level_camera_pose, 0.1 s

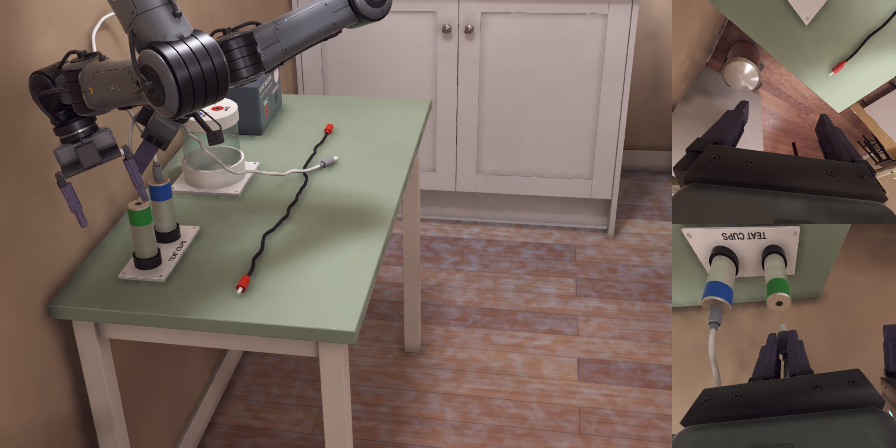R -384 687 1506, -60 80 1, -3 0 -100, 16. L -396 688 1349, 30 93 -19, 91 -23 35, 94. Base. Camera 1678, -2 48 88, 100 5 0
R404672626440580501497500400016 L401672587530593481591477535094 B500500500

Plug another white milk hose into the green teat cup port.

R404673627440580502497500400000
